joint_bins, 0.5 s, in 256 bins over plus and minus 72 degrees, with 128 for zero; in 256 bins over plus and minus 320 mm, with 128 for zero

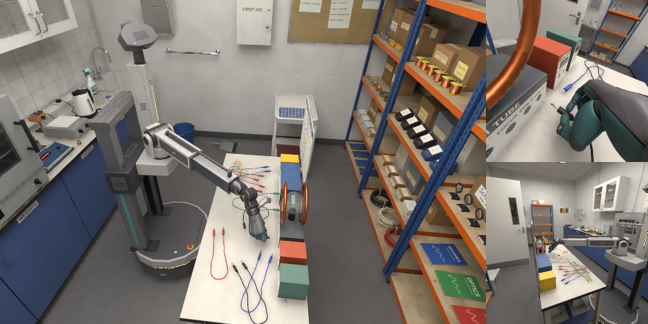R joints 38 86 251 -22 -48 68, 714 -562 31, 38 1 -92, 1 -100 0, 0, tips 19 36 105, 19 56 103, 7 33 71, -8 29 65, -17 31 57. Torso joints 611. Base. Camera 644 -1469 1152, -4 81 -59, 100 6 1

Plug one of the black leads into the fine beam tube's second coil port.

128 128 128 128 128 128 0 128 128 128 128 128 128 128 128 128 128 128 128 128 128 128 128 128 128 128
